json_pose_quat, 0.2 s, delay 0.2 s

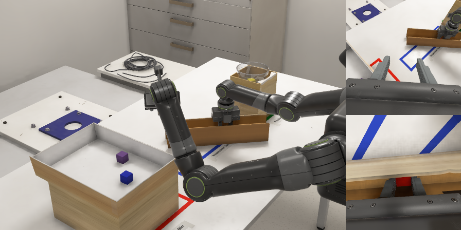R 704 -280 30, 0 0 -100, -73 -69 0, 29. L 695 145 342, 51 -57 -64, -74 -67 0, 55. Camera -249 1275 1111, 55 -69 -48, -79 -61 -2
{"right": {"position": [0.704, -0.280, 0.030], "rotation": [0.002, 0.919, -0.395, 0.000], "gripper": 0.029}, "left": {"position": [0.695, 0.145, 0.342], "rotation": [0.173, 0.828, -0.368, 0.386], "gripper": 0.055}}

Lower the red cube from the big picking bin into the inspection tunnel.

{"right": {"gripper": 0.050}, "left": {"position": [0.694, 0.145, 0.342]}}
